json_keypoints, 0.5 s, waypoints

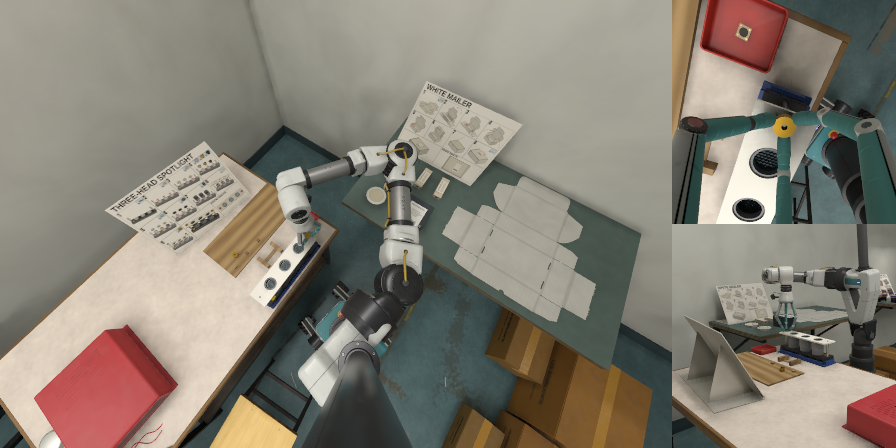R 413 -160 124, 0 0 -100, -100 -1 0, 18, tips 0 -15 198, 14 8 198, -13 8 199. Base. Camera 132 -46 986, 25 -25 -93, -70 -71 0
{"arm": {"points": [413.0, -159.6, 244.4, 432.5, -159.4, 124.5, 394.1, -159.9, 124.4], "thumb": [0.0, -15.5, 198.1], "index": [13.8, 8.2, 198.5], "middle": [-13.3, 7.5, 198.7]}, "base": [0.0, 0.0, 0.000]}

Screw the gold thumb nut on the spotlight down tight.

{"arm": {"points": [413.0, -160.9, 245.3, 423.3, -166.3, 125.3, 402.8, -155.1, 125.3], "thumb": [0.0, 0.8, 192.2], "index": [-8.7, -3.5, 188.6], "middle": [9.9, -6.5, 188.7]}, "base": [0.0, -0.1, 0.000]}
